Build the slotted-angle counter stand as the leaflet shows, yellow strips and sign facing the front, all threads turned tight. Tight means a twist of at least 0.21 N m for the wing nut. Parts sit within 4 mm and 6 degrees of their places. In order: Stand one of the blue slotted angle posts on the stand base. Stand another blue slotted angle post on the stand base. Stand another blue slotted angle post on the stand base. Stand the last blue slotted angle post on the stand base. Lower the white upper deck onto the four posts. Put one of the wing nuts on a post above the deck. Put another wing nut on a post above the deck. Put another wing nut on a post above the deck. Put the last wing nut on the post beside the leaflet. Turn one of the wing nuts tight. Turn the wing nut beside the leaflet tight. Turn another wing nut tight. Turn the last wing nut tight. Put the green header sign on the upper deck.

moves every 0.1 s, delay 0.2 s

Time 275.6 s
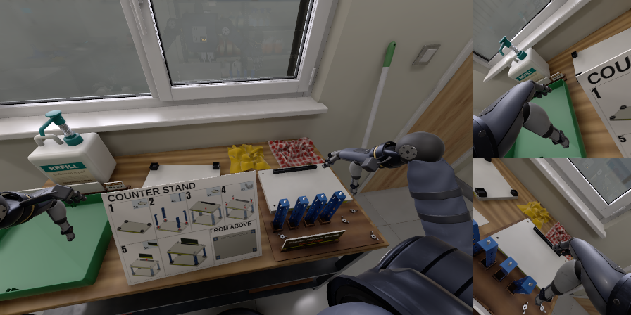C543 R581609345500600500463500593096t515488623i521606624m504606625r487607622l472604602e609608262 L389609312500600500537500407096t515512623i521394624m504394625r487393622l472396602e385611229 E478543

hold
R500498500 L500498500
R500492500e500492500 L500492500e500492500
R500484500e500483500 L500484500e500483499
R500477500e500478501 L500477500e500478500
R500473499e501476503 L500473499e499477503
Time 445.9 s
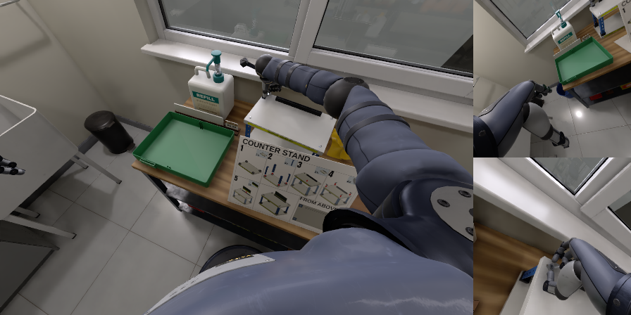C557 R535634425500600500558500582010t517529606i517565608m506544568r490540559l478540553e562568336 L369588286500600500482500402096t515512623i521396625m504394625r487393621l472396602e367548184 E480557

R500492500i500499500r500501504l501499504
R500486500l500500503
R500481500m500500501r500501503
R500477500r500500502l500500501
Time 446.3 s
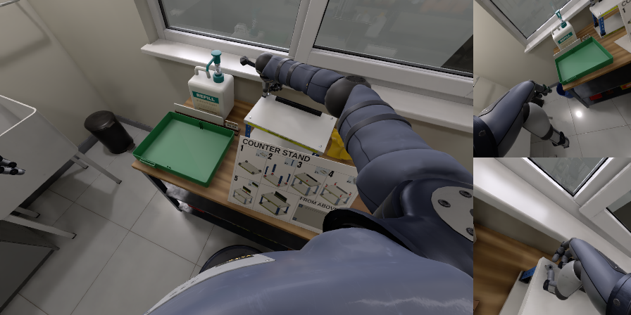C557 R535632425500600500558500582009t517530606i517565608m506543573r490540563l479539558e562568336 L369588286500600500482500402096t515512623i521396625m504394625r487393621l472396602e367548184 E480557

R500479499e505486502
R501484499r500499501e504488502
R500490500e502495500
R500495500
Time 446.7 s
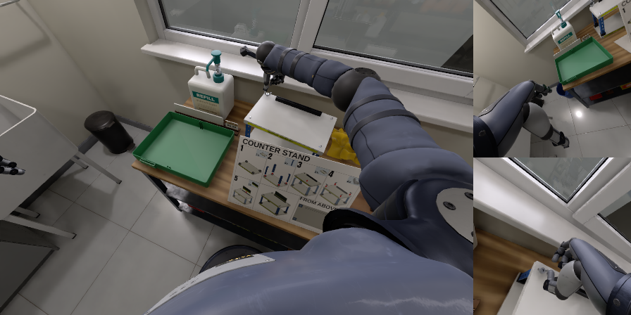C557 R535622425500600501558499582009t518530606i518564608m506543574r490541566l479539559e565562337 L369588286500600500482500402096t515512623i521396625m504394625r487393621l472396602e367548184 E480557

hold
hold
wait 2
B500500494
B500500483
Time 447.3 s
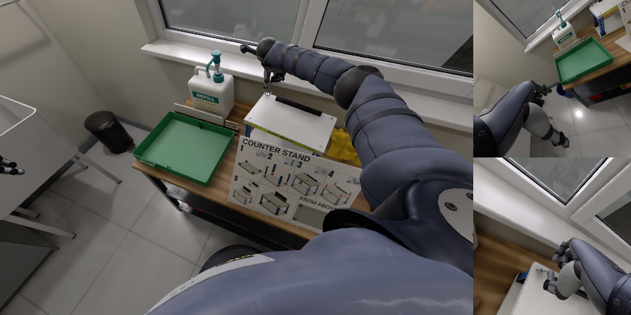C557 R535621425500600500558500582009t517530606i518564608m506543574r490540566l479539559e565562337 L369588286500600500482500402096t515512623i521396625m504394625r487393621l472396602e367548184 E480557

B500500468
R503501501 L502499502 B500500455
R504501501 B500500444
B500500436
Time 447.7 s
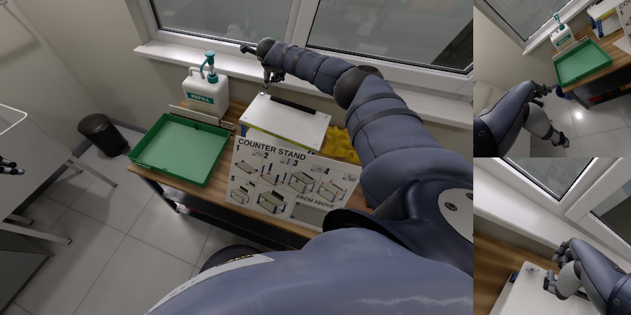C557 R535621425500600500558500582009t517530606i518564608m506543574r490540566l479539559e566562337 L369588286500600500482500402096t515512623i521396625m504394625r487393621l472396602e367548185 E480557

L501500500 B500500429
R501499499 L501500500 B500500425
B500500423
B500500425
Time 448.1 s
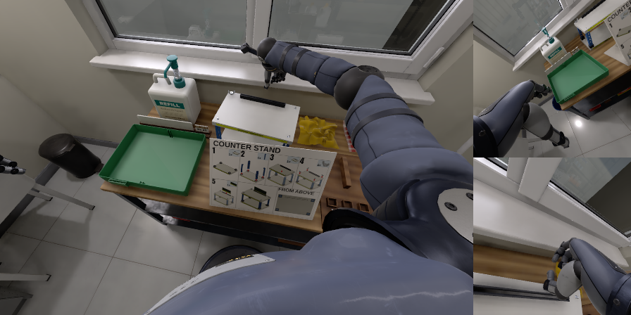C557 R536621425500600500558500582009t517530606i518564608m506543574r490540566l479539559e565562336 L369588287500600500482500402096t515512623i521396625m504394625r487393621l472396602e367548185 E480557

B500500429
B500500435
L499500499 B500500443
B500500454
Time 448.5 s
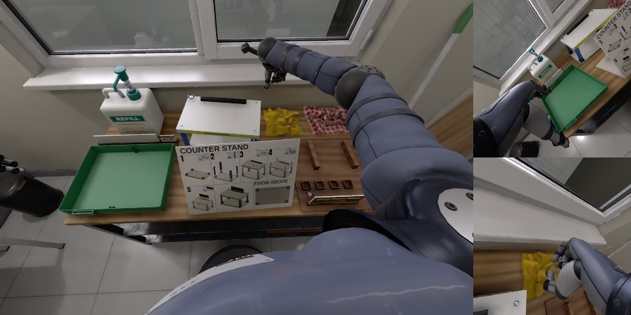C557 R536621425500600500558500582009t517530606i518564608m506543574r490540566l479539559e566562336 L369588287500600500482500402096t515512623i521396625m504394625r487393621l472396602e366548185 E480557

R498500500 B500500467
L499500498 B500500480
R497499499
R498499499 L498500498
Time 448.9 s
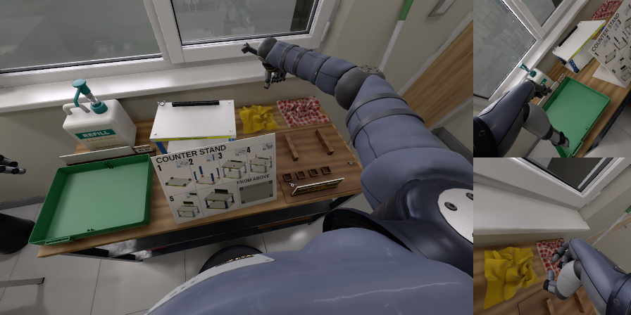C557 R535621425500600500558500582009t517530606i518564608m506543574r490540566l479539559e566562336 L369588287500600500482500402096t515512623i521396625m504394625r487393621l472396602e366548185 E480557

hold
hold
hold
hold
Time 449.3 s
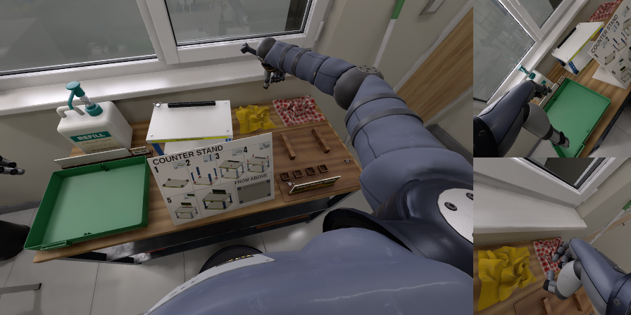C557 R535621425500600500558500582009t517530606i518564608m506543574r490540566l479539559e565562337 L369588286500600500482500402096t515512623i521396625m504394625r487393621l472396602e367548185 E480557

hold
hold
hold
hold
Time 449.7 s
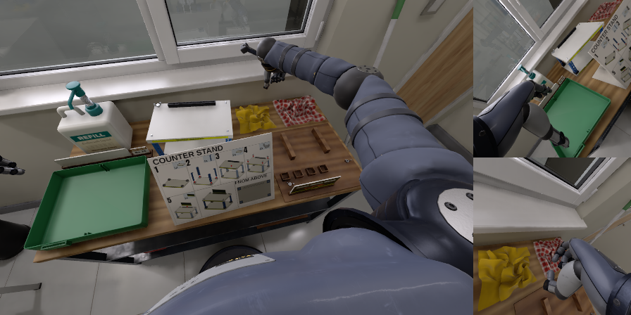C557 R535621425500600500558500582009t517530606i518564608m506543574r490540566l479539559e565562337 L369588286500600500482500402096t515512623i521396625m504394625r487393621l472396602e367548184 E480557

hold
R505502496500501500500t500496500i500503499
R511505490500502500500
R521510482500504500500i500503500
R530514475500506500500
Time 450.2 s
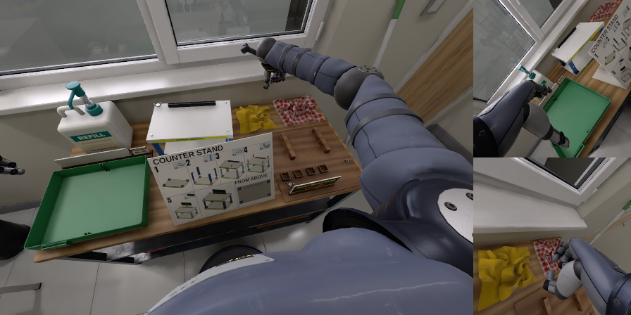C557 R536621424500600500558500581009t517529606i518565608m506543574r490540566l479539559e566562336 L369588286500600500482500402096t515512623i521396625m504394625r487393621l472396602e367548184 E480557

R538518468500508500500
R542520463500508501500
R544521461499508501500e544501477
R544521461499509500500e539497477
